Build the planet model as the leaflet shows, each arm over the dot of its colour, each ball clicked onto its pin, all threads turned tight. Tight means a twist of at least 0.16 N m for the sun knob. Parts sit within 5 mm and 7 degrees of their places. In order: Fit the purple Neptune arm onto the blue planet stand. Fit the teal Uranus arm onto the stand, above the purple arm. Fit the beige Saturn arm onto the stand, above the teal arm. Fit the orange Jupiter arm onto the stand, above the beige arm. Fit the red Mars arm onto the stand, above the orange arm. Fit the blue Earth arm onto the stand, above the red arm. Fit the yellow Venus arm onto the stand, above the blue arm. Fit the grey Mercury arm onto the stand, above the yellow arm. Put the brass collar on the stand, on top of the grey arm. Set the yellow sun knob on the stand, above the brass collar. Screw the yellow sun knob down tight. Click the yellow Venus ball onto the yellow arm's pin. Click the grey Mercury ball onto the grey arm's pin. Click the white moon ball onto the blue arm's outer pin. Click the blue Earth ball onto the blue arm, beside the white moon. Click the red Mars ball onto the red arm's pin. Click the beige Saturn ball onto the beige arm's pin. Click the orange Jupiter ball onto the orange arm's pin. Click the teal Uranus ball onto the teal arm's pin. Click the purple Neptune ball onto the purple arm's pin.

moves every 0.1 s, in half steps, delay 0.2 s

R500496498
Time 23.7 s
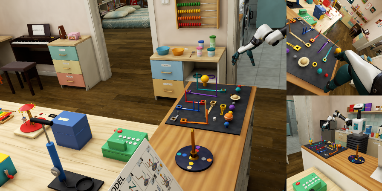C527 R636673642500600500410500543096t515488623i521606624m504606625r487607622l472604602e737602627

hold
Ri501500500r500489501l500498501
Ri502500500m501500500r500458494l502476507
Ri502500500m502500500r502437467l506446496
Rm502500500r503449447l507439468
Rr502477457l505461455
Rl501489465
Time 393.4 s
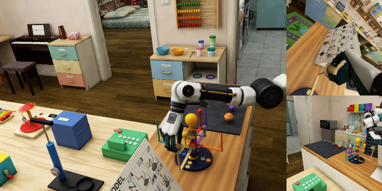C527 R513675464503600505441506419028t515524624i523566625m506568625r491541564l479540557e598634471

hold
Ri500503499m500503500r500499502l500500501
Ri500504499
hold
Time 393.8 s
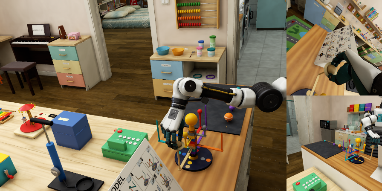C527 R514673466500600501441501419029t515523624i524568626m506568625r491541565l479539558e600638472

hold
hold
R494502497i500499500
hold
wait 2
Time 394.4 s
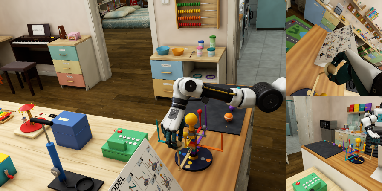C527 R514673466500600501441501419032t515523624i524571625m506571625r491540566l479539559e600638473

Rt500493500i500506500m500506500
R494500499t500484500i500516500m500515500
R494488499m500514500
R494474499i500509500
R496454501500502500500
R501440506500506500500
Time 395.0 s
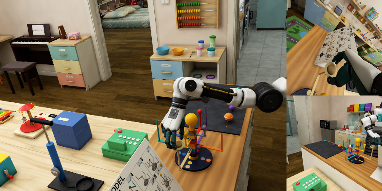C527 R514672466501600501441501419057t515511624i524584625m506583625r491540566l479539559e600638472

R516438525500516500500
R532448547500528498500
R552464571500542498500
R565476589500554498500
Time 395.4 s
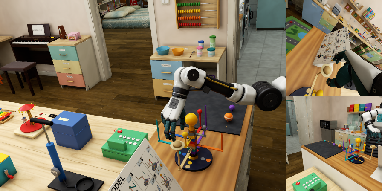C527 R517659470500600501435501424064t515507624i524586625m506586625r491540566l479539559e601640474

R575490599500560498500
R577498602498562498500
R577506602498562498500
R575512601500562498500
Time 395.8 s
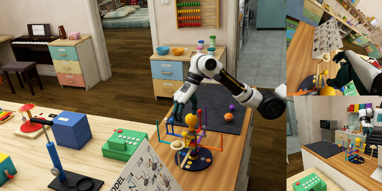C527 R529654485500600501415500448064t515507624i524586625m506586625r491540566l479539559e607651478

R573520599500562498500
R573524599500562498500
R571528598500562500500
R570532596502560500500
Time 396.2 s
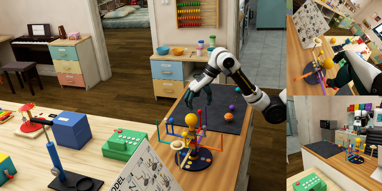C527 R546655506500600499401500488064t515507624i524586625m506586625r491540566l479539559e618664489

R568538594502558500500
R568542594500558498500
R565548591500558500500
R563552589502558500500
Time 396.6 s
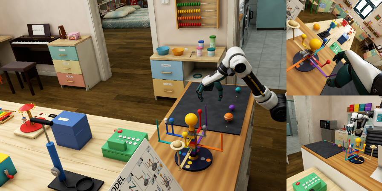C527 R564662529499600499406500535064t515507624i524586625m506586625r491540566l479539559e639673510

R560560584502554500500
R558568584502552500500
R553578579500550500500
R548588572500548498500
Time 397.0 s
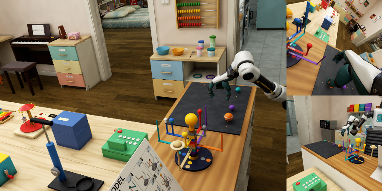C527 R577671546499600499424500565064t515507624i524586625m506586625r491540566l479539559e657672525

R538596560500540498500
R526600545502530498500
R515590529502520500500
R507578516502512500500
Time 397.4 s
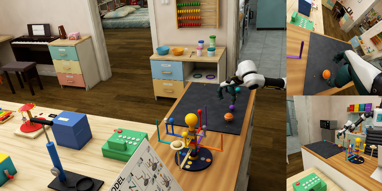C527 R590688561500600499449501586064t515507624i524586625m506586625r491540566l479539559e677664538

R501556506502506498500
R498538500
R494520497
R495510495502500500500
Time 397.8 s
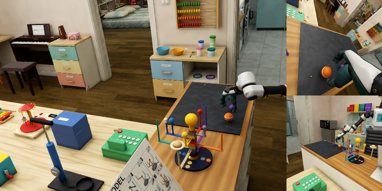C527 R594703566500600499458501591064t515507624i524586625m506586625r491540566l479539559e681669532

R493504495
hold
hold
hold
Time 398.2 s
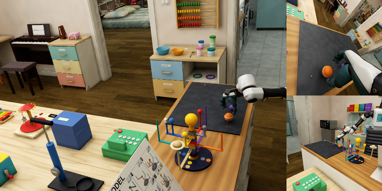C527 R594705566500600500458500591064t515507624i524586625m506586625r491540566l479539559e681669532

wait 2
R492516497t500506500i500494500m500495500
R494532497
R494544497i500494500m500495500
R496548497t500504500i500495500m500495500
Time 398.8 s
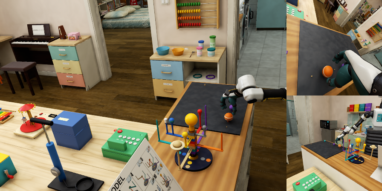C527 R594706566500600500458500591058t515510624i524583625m506584625r491540566l479539559e681670531

R494538497t500504500i500495500m500495500
R494526497t500504500i500495500m500495500
R494514497t500504500i500496500m500495500
Rt500504500i500496500m500495500
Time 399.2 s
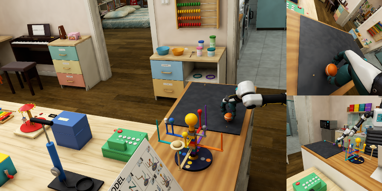C527 R594714566500600500458500591045t515516624i524576625m506577625r491540566l479539559e681674526

R496506497t500504500i500496500m500495500
Rt500499500i500496500m500495500
Rt500501500i500501500m500499500
R496504497500500498500t501515497i499496499m500495498r499501498l500500499
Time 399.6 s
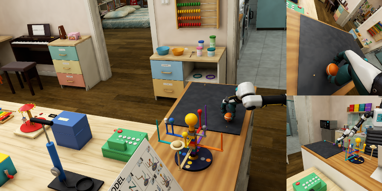C527 R594715566499600500458500591039t515518624i524572625m506572625r491540566l479539559e681674526

Rt502529493i499490498m500490496r500500497l500500497
Rt503535489i498484496m499485494r500500497l501500497
R494496497t503532490m499484494r500500497
R495486495t503533490i498483496m499482494r500500497l501501498
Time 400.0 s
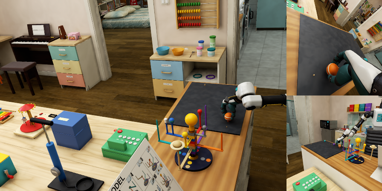C527 R594715566500600500458500591036t515520624i524571625m506572625r490540564l478540557e681674526

R493464495r500500497l500500498
R492438490502496500500t503533489r500500497l500500498
R485416481502490500500r500500497l500500498
R479404468500480500500
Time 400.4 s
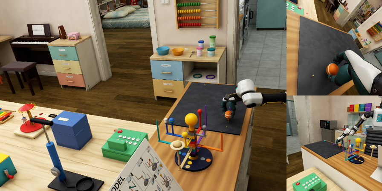C527 R594710566500600500458500591035t515520624i523571625m505571625r490540561l479540555e681673528

R471402448500468500500r500501498l500501498
R464406428500454500500
R457418411498446502500
R455432402498440502500t502533489r499501499l500501499
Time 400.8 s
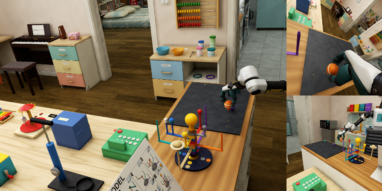C527 R591687558499600500440499580035t515521624i523571625m505571625r491541558l479541552e681661540

R451446400498436502500
R449454401499434504500
R457476415501440504500i498483495r500501499e519330585
R463498414502442502500e505246596
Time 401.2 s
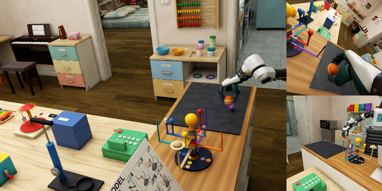C527 R587675543498600499415499552035t515521624i523571625m505571625r490541557l478542551e680653546

R468526388493440495500
R443494380495442495500
R425460397507448495500
R432456418510456500500
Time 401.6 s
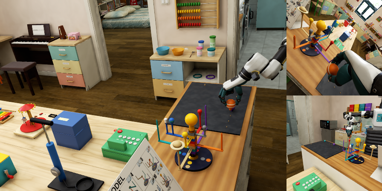C527 R585673528498600496401499516035t514521624i523570625m505571625r490542556l478542551e677608562

R456478443504470501500
R476496465498482502500
R485502483498490502500
R486504489
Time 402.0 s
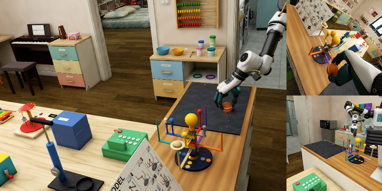C527 R576667514500600501401500488035t514521624i523570625m505571625r490542556l478542551e654574552

hold
hold
hold
hold
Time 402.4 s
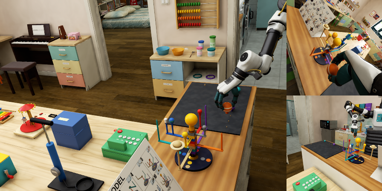C527 R576666514500600500401500485035t514521624i523570625m505571625r490542556l478542551e653573551

hold
hold
R487504494
hold
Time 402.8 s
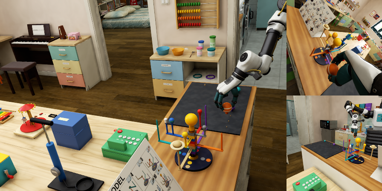C527 R576666514500600500401500485035t514521624i523570625m505571625r490542556l478542551e653573551

hold
hold
R487504492 B500500505
B499500519
B499500536
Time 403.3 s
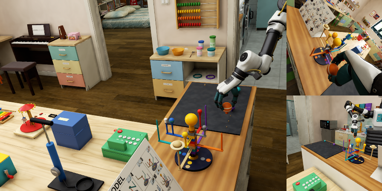C527 R576666514500600500401500485035t514521624i523570625m505571625r490542556l478542551e653573551

B498501549
B498501552
B498500544
B499500527
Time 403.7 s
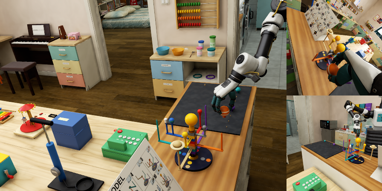C527 R570666504500600500403500476035t514521624i523570625m505571625r490542556l478542551e642573549

hold
hold
hold
hold
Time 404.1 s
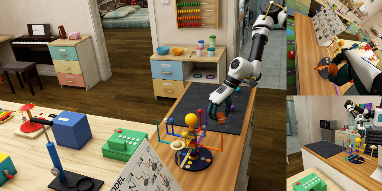C527 R564666494500600500406500467035t514521624i523570625m505571625r490542556l478542551e633573546

hold
R486502485500496500500
R487498481500490500500
R486490477502478500500
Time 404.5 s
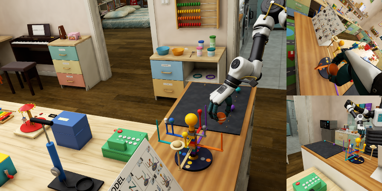C527 R564666494500600500406500467035t514521624i523570625m505571625r490542556l478542551e633573545

R485486471502468500500
R484486463500458500500
R485488459500452500500
R484494465500460500500
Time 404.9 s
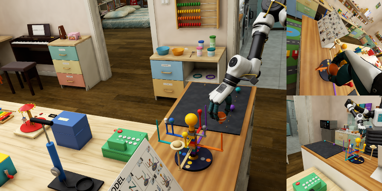C527 R564664492500600500411500454035t514521624i523570625m505571625r490542556l478542551e633570543

R487502471500474500500
R491508474500484500500
R496510477500486500500
R500510480500486500500e497480481
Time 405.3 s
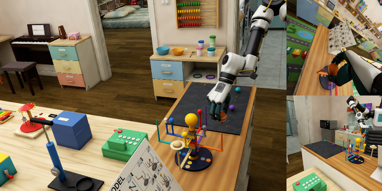C527 R563661487501600500428501431035t514521624i523570625m505571625r490542556l478542551e628561534

R497510481502488502500e495476473
R495518481505488505500e498494487
R497520485e513520529
R499514494504498501500
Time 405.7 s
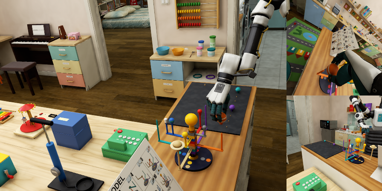C527 R563661486500600500435500424035t514521624i523570625m505571625r490542556l478542551e622551520

hold
hold
R499504492
hold
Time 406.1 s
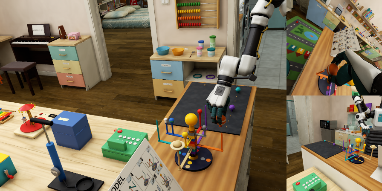C527 R562663486499600502437501422035t514521624i523570625m505571625r490542556l478542551e621552519

hold
hold
hold
hold
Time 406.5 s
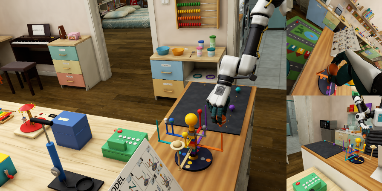C527 R562663485499600502437501422035t514521624i523570625m505571625r490542556l478542551e621551518

hold
hold
B498497506
B494490520
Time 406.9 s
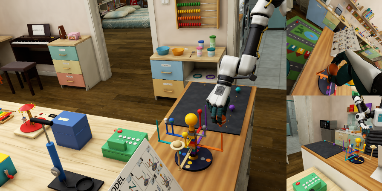C527 R562663486499600502437501422035t514521624i523570625m505571625r490542556l478542551e621551518

B489482535
B486477545
B486476547
B488479541
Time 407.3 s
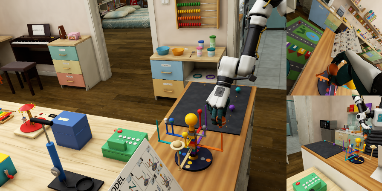C527 R561663482499600502441501419035t514521624i523570625m505571625r490542556l478542551e619552520

B492486528
hold
hold
hold
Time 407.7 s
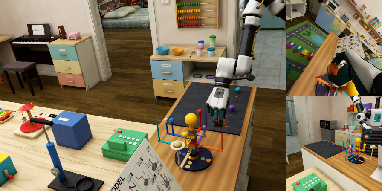C527 R561663480499600501451500413035t514521624i523570625m505571625r490542556l478542551e612551520

hold
hold
hold
hold
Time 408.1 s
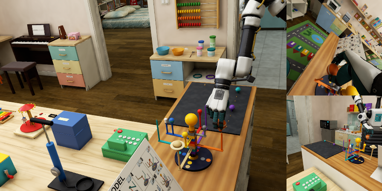C527 R560663477499600502451501413035t514521624i523570625m505571625r490542556l478542551e612551520

hold
hold
R498500500500506500500e525524572
R500496510500512500500e528516568
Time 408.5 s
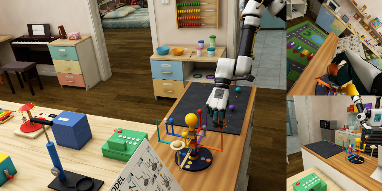C527 R561663479499600501451501413035t514521624i523570625m505571625r490542556l478542551e612551521

R503504517500514500500
R503516519500516500500
R498520510500512500500
R492518499500506498500
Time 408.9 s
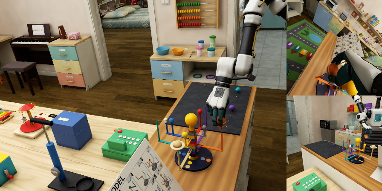C527 R562663481498600501446500416035t514521624i523570625m505571625r490542556l478542551e614550520

R489514492t502533490m501483494r500501499
hold
hold
hold
